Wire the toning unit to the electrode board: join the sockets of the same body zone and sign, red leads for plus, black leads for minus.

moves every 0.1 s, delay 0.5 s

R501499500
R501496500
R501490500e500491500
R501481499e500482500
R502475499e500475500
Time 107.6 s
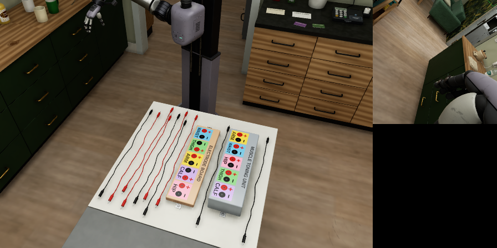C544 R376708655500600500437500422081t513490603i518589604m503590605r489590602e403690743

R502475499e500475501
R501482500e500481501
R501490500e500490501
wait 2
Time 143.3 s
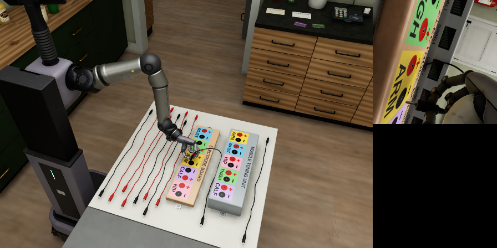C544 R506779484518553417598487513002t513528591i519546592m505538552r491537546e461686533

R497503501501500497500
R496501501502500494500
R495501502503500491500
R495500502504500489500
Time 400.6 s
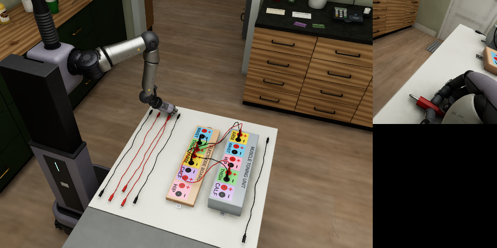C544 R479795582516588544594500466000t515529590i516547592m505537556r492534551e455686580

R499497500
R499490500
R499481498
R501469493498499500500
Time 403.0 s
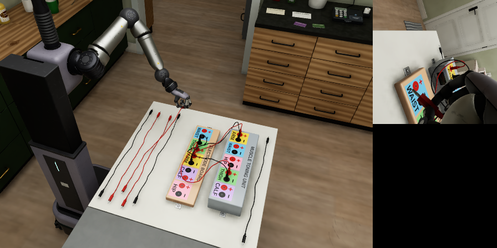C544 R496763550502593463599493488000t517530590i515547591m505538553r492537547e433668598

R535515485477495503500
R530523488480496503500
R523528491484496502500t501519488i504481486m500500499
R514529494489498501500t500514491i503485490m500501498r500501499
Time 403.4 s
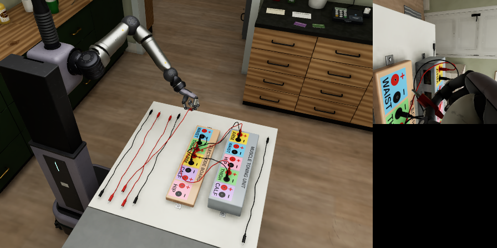C544 R506760543501579439600495495000t517530590i515547591m505538553r492537547e433680602

R508525496t499510494i502489493
R503517498t500510495
Rm500500501r500499500
hold
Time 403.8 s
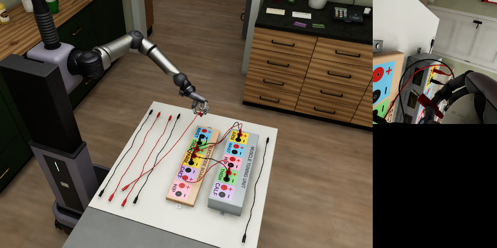C544 R518763538501561421600499501000t517530590i515548591m505538553r492537547e436699602

hold
hold
hold
hold
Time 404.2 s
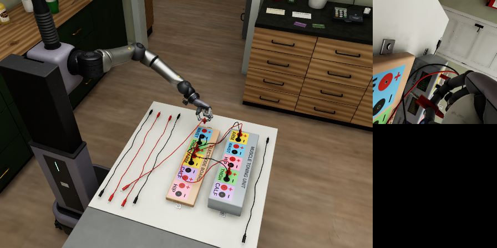C544 R522772536502553415600500502001t516529590i517547592m505539551r492537546e437712599

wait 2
R501505498498499502500
R503511496496498503500
R504515495495498504500
R504515495495498504500
R502513497
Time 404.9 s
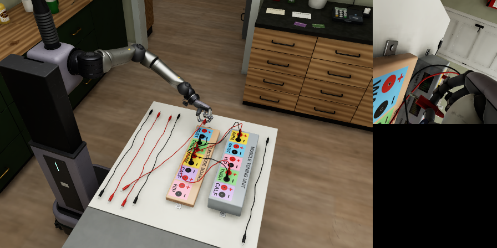C544 R522773536502553415600500503001t516529590i517547591m505539552r492536546e437713599

R501510498497499502500
R500506500
R499503500
hold
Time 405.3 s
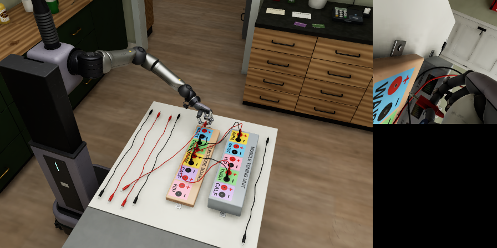C544 R523776535502550413600503504001t516529590i517547591m505539552r492536546e438716597

hold
hold
hold
hold
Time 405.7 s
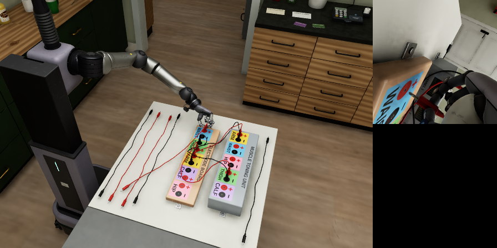C544 R524779534502547412600506505001t516529590i517547591m505539552r492536546e439719595

Rt502511494r500500501
hold
R500500501499500501500
R500501501498499501500
R500503501
R499504501
R499503501499500500500
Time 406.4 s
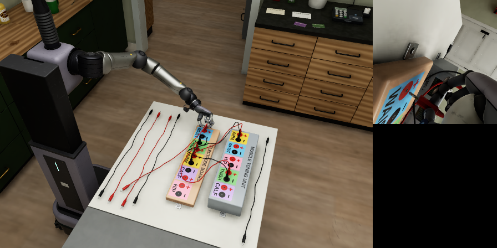C544 R524780534502547412600506505002t516529590i518547591m505539552r492536546e439720594

hold
R499500500t503511494
hold
hold
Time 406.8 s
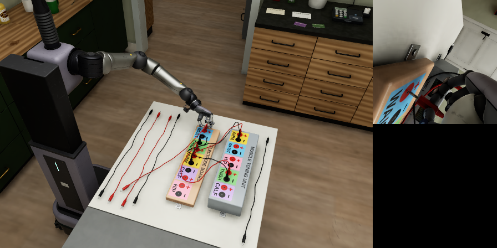C544 R524780535502545411600507506002t516529590i518547591m505539552r492536547e439720594

R499500500t503514493i501487492
R499501500t503517491i501485490
R498501501501500498500t503519488i502484488
R498501502502500496500t504521486i504482487
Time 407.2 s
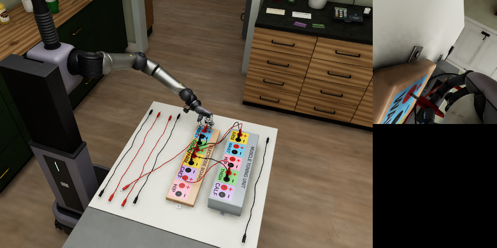C544 R524781535502545411600507506002t516529590i518547591m505539552r492536547e438721594

R497500503504500493500t504523484i504481485
R496500504505501491500t505524483i505480484
R496499504506501489500
R496499505506501489500
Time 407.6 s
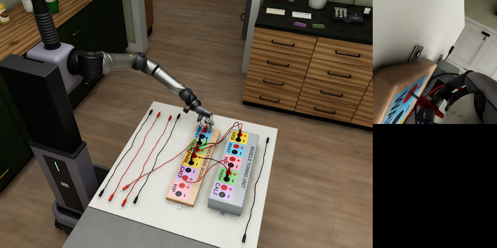C544 R524781535502545411600507506001t516529590i516547591m505539552r492536547e438721594

R497500504505500492500
hold
R499500503
hold
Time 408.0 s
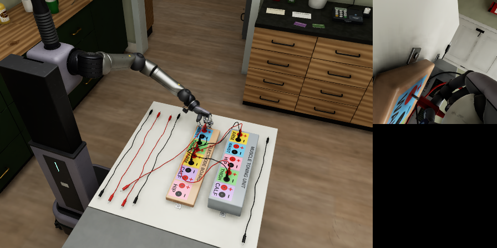C544 R523781535505548412600500505001t516529590i516547591m505539552r492536547e436723595

hold
R500500503
R500501503500500497500
R500502503501500494500
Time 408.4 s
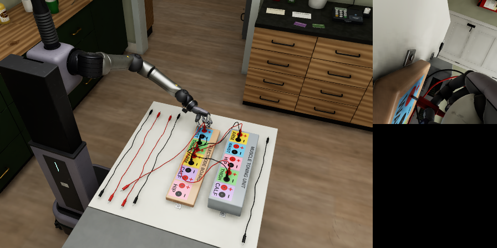C544 R522781536508552415600491505001t516529590i516547591m505539552r492536547e433725596

R500504503501500491500
R500505502501500490500
R500506502501499492500
R500506503
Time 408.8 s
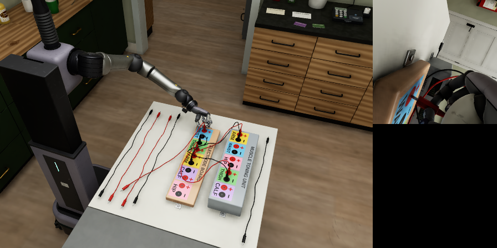C544 R522781536509552415599491505001t516529590i516547591m505539552r492536547e433726596

R500507502501499497500
R500507501500500498500
R499507502
R499508503
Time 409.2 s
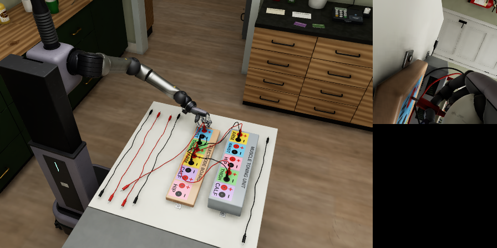C544 R522782536513551415598482504001t515529590i516547591m505539552r492536547e430730595

R500508503
R501508503
R502508502
R501508500
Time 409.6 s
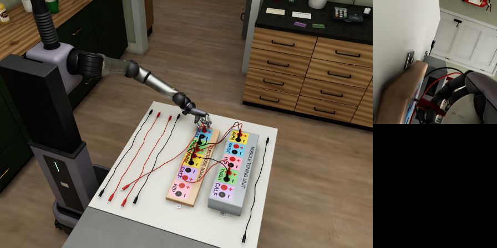C544 R522783536515551415598478505001t514529590i515547591m505539552r492536547e428734594

hold
R500508501
hold
hold
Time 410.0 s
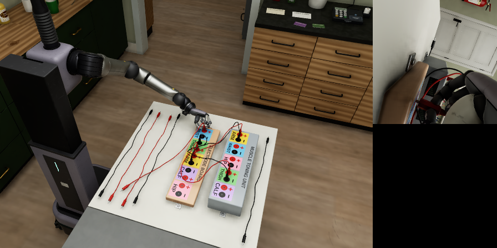C544 R522783536515550415597478504001t513529590i515547591m505539552r492536547e428734593

R500502501t505523483i505478482
R499497500500500500500t504518488i504482487
R499496500t501507497i501493497
Rt501499500i500501500
Rt501498500i500502500
R498497499t501497500i500503500
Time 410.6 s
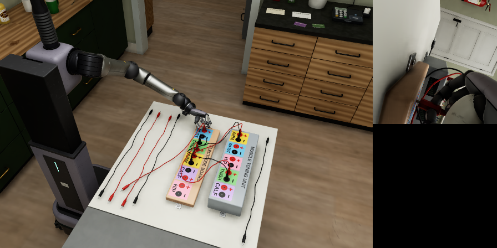C544 R522784536515550415597478504001t513530590i515547591m505539552r492536547e428735593

Rt500496499i500504499
Rt500495500i499506500m500499504r500499504
Rt500498500m500498506
R499499500500500501500t501499500i499502500m500499505r500499504
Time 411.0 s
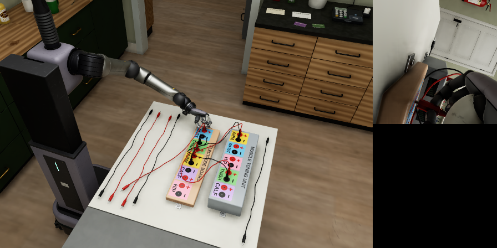C544 R522783536515551415598478505002t513529590i515548592m505539552r492536547e427734594

R500497500500499504500m500500505r500499504
R500494501499498508500t501500500m500500505r500499504
R500491501499497512500
R500491501499496514500
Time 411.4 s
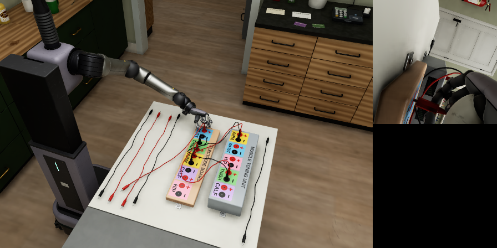C544 R522783536515550415597478504009t513524590i515553591m505538553r492536548e427734594

R500491501500496513500r500500501
R500493502500497512500
R499494501500498508500
hold
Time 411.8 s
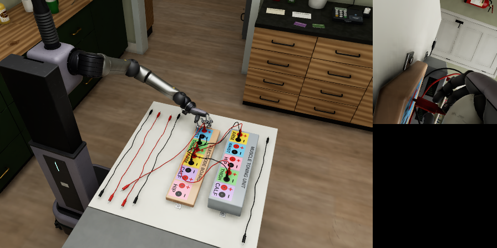C544 R522782536514551415598482505010t514523590i514555591m505537560r492534553e428732595

hold
hold
hold
R498500499
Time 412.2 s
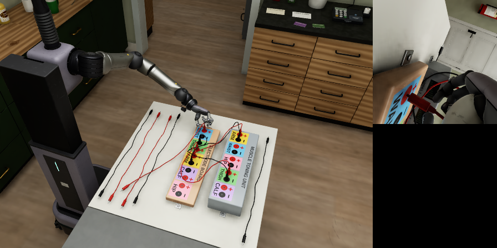C544 R522780537510552415599496509010t515524590i514555591m505537562r492534555e434722597

R498500498t500504500i501496500
Ri501495500
R498500499t500504500
Ri500495500
Rt500502500
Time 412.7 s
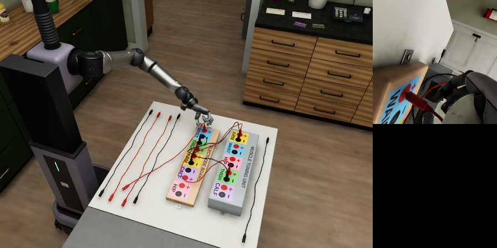C544 R522779537509552415599500511010t515524590i514555591m505537562r492534555e435719598

hold
Rt500503500
Rt500500499i500498499
Rt500505498i501493497m500500499r500500499
